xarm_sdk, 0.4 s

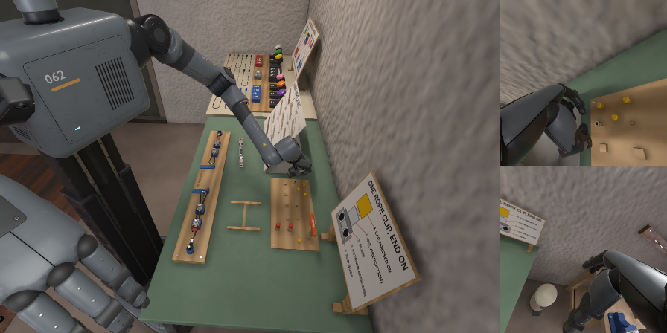R 477 -283 532, 0 0 -100, 100 0 0, 96, tips 17 -13 122, 29 106 123, 6 107 125, -18 107 121. L 503 456 53, -23 6 -97, -55 -83 8, 6, tips 17 -30 107, 25 -63 109, 6 -44 75, -13 -40 66. Base. Camera 671 -299 794, -34 65 -68, 88 47 2
right.set_servo_cartesian([476.9, -282.9, 531.9, -180.0, 0.0, 90.0])
right.set_gripper_position(850)
right.move_thumb(16.8, -12.7, 121.9)
right.move_index(29.1, 106.0, 123.5)
right.move_middle(5.6, 107.0, 124.6)
right.move_ring(-18.0, 106.8, 121.1)
left.set_servo_cartesian([503.3, 456.4, 53.1, 175.5, 12.8, -34.8])
left.set_gripper_position(55)
left.move_thumb(16.9, -30.5, 107.3)
left.move_index(25.4, -62.6, 108.8)
left.move_middle(5.6, -43.7, 75.0)
left.move_ring(-13.1, -40.5, 66.4)
base.move(0.0, 0.0, 0.0)

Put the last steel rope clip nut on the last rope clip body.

right.set_servo_cartesian([476.9, -282.9, 532.0, -180.0, 0.0, 90.0])
left.set_servo_cartesian([501.7, 455.4, 34.7, 181.9, 11.5, -25.2])
left.set_gripper_position(54)
left.move_thumb(16.8, -29.9, 107.5)
left.move_index(25.3, -62.7, 108.7)
left.move_middle(5.6, -43.8, 74.4)
left.move_ring(-13.2, -40.5, 66.5)
